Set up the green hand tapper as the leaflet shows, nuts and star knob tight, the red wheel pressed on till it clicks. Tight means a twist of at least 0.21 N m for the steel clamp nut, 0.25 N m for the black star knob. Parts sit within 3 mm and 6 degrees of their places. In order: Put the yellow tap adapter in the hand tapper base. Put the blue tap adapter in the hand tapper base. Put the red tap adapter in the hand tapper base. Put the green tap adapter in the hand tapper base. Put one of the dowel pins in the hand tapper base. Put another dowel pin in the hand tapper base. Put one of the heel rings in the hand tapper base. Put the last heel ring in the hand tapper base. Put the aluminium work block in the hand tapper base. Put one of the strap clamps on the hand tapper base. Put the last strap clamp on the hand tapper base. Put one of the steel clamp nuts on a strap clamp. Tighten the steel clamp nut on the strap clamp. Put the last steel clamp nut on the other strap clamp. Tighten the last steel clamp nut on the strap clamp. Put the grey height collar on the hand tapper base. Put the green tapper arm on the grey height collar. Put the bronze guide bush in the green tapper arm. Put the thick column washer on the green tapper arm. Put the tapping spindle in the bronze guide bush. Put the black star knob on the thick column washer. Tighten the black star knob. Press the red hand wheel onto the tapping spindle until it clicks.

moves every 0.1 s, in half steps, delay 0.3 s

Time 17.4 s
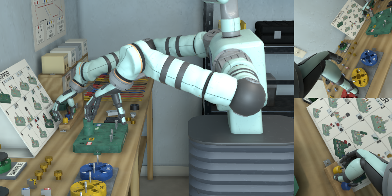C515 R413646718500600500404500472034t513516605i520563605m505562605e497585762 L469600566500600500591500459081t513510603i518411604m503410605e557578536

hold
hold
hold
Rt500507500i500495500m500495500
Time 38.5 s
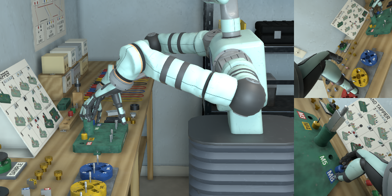C515 R441646708499600501404499471031t512517605i520561606m506560605e503580774 L469600566500600500591500459081t513510603i518411604m503410605e557578536

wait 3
R504484503t500499500i500501500m500502500
R501470504
R496458509500502500500
R488450520500506500500
R470454543500508500500
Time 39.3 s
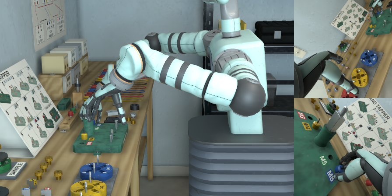C515 R441645708499600502404499471031t513517605i520561606m506561605e504579774 L469600566500600500591500459081t513510603i518411604m503410605e557578536

R453464567498510500500
R445478579498512500500
R442488585500512500500
R442494583500510500500
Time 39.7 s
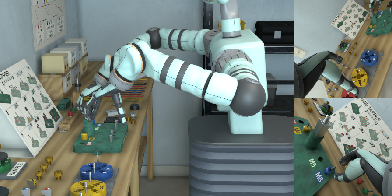C515 R435634715499600501403499476033t513517605i520562606m506563605e505573776 L469600566500600500591500459081t513510603i518411604m503410605e557578536

R447498576500510502500
R458498563500510502500
R468498549
R478498532500504502500
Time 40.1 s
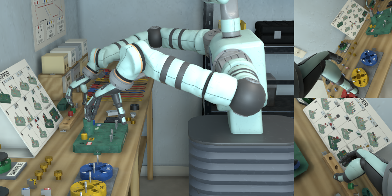C515 R422633732500600500401500484033t513517605i520562606m506563605e505574776 L469600566500600500591500459081t513510603i518411604m503410605e557578536

R486498520
R496498511e495496493
R501498504
hold
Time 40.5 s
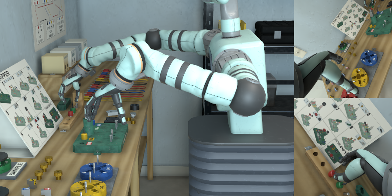C515 R414633741500600500401500489033t513517605i520562606m506563605e504576775 L469600566500600500591500459081t513510603i518411604m503410605e557578536

hold
hold
hold
hold
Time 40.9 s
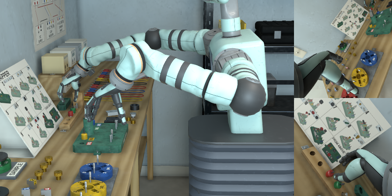C515 R414633742499600500401499489033t513517605i520562606m506563605e504575775 L469600566500600500591500459081t513510603i518411604m503410605e557577536

R504508501
R504522503
R504536503
R504544501500500498500
R502538502
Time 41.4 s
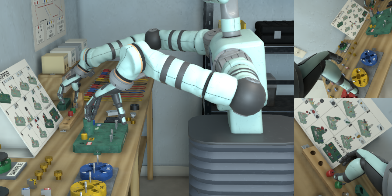C515 R414636742499600500401499489033t513517605i520562606m506563605e504577774 L469600566500600500591500459081t513510603i518411604m503410605e557577536

R502528502
R504520501
R504512501
R504506501
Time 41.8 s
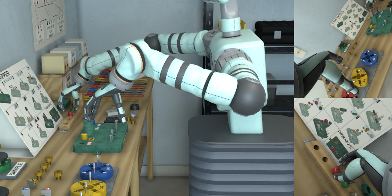C515 R414644742501600500401501489033t513517605i520562606m506563605e503582773 L469600566500600500591500459081t513510603i518411604m503410605e557577536

hold
hold
hold
hold
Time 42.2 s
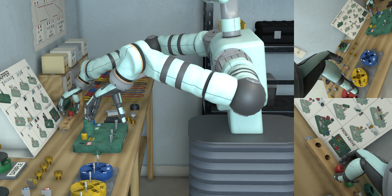C515 R414647742500600500401500489033t513517605i520562606m506563605e503583773 L469600566500600500591500459081t513510603i518411604m503410605e557577536

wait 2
Rt500507500i500492500m500495500
hold
Rt500507500i500492500m500494500
Rt500506499i499491499m500494500
Rt500506499i499492499m500494500
Rt500501500i500496500m500494500
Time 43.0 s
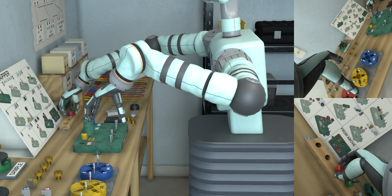C515 R414647742500600500401500489023t513522605i521556606m506559605e503583773 L469600566500600500591500459081t513510603i518411604m503410605e557577536

Ri500498499m500494499
Rt500505499i499496499m499499499
Rt501511497i499494498m499498498
Rt501510497i499496499m499500499
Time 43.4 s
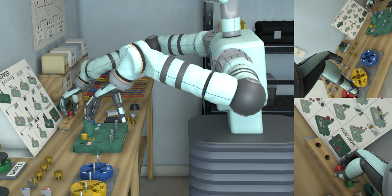C515 R414647742500600500401500489017t513523605i521551606m506553606e503583773 L469600566500600500591500459081t513510603i518411604m503410605e557577536

Rt501508498
Ri499495498m500498499
hold
hold
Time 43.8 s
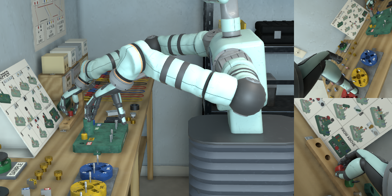C515 R414647742500600500401500489015t512524605i520551606m505553605e503583773 L469600566500600500591500459081t513510603i518411604m503410605e557577536

R502486500
R502474500t501508498
R505464493
R508456481
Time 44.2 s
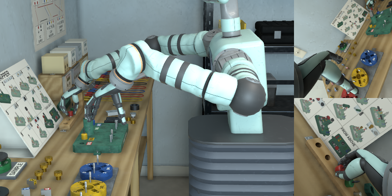C515 R414646742500600500401500489015t512524605i521551606m505553605e503582773 L469600566500600500591500459081t513510603i518411604m503410605e557577536

R512452456500500498500t501509497i499494498m500497499
R519454428501500496500
R523456411501500496500
R524456403499500496500t501509498e478468465
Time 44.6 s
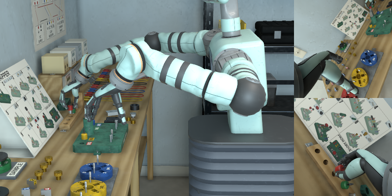C515 R415637737501600500401501489015t512524605i521551606m505553605e503577773 L469600566500600500591500459081t513510603i518411604m503410605e557577536

R526458403499500496500e475468459
R527462401501500494500e476472453
R527462401e475476447
R526462403499500496500e476476443
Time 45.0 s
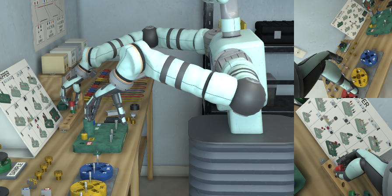C515 R421629716504600501401504489015t512524604i521551606m505553605e499570766 L469600566500600500591500459081t513510603i518411604m503410605e557577536

R526460403499498496500
R526462403501498496500
R526460403501500496500
R527462401499500496500
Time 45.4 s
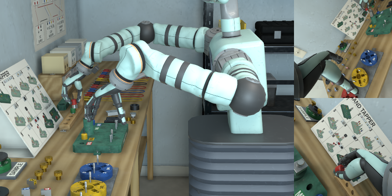C515 R427621694507600501401507489015t512524604i521551606m505553605e494565754 L469600566500600500591500459081t513510603i518411604m503410605e557577536

R527468401499500496500
R526480403501500496500
R522512413501500496500
R519548428499500496500
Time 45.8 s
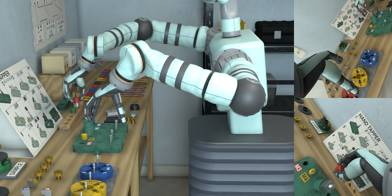C515 R432614674510599501401510489015t512524604i521551606m505553605e492561742 L469600566500600500591500459081t513510603i518411604m503410605e557577536

R512576459
R504590489498500498500
R502582502e499546486
R503564505500500500500
